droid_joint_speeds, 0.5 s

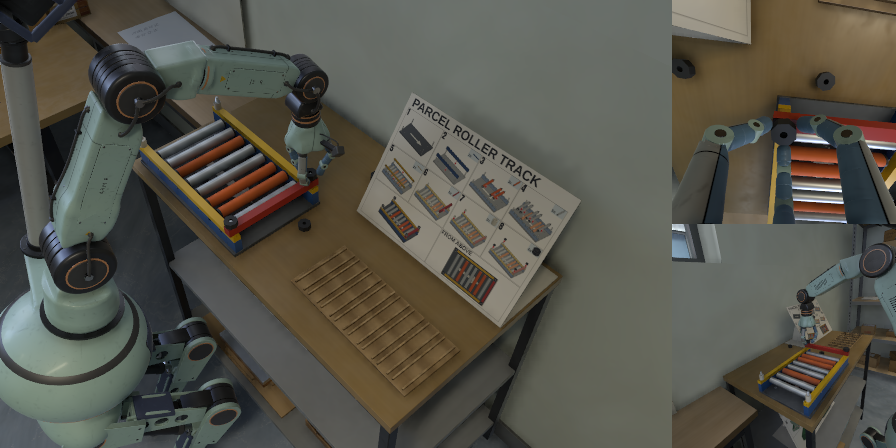R joints -6 10 93 -2 64 -165, 477 48 98, 0 0 -100, -99 14 0, 34, tips 0 -24 147, 22 13 147, -22 12 147. Torso joints 89. Base. Camera 83 -930 1108, 28 60 -75, 90 -43 0

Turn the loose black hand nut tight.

[0.00, 0.02, -0.03, 0.00, 0.02, 1.97, 0.94, 0.000, 0.021, -0.015, -0.029, -0.015, -0.020, 0.026, -0.015, -0.018, 0.000, 0.000, 0.000, 0.000]
